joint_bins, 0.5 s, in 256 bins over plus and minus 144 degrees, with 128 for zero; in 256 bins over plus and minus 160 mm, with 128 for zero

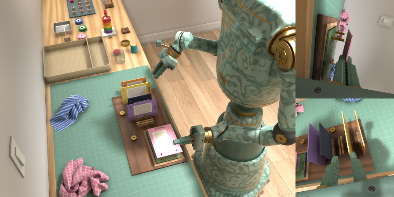R joints -13 -1 -5 134 25 -88 30, 392 -201 162, 68 8 -73, 2 -100 -9, 24. L joints 1 20 -56 80 -81 -68 52, 399 135 50, 100 0 -1, 1 -1 100, 2. Torso joints 413. Base. Camera 678 912 1125, -15 -70 -70, -96 26 -5

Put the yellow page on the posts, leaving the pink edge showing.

128 129 127 124 122 134 127 56 128 128 128 128 128 128 128 0 128 128 128 128
